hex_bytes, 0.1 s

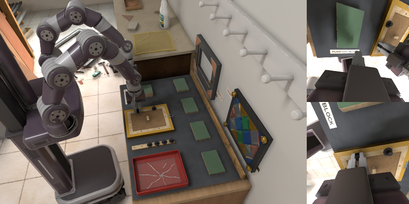R -130 872 817, 0 100 0, 98 0 17, 13. L -166 814 949, 5 95 -32, 16 -33 -93, 0. Base. Camera 923, -4 71 71, 100 5 0

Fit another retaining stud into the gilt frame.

8037FE7D7800800800FFF800800800800800800FFF800800800
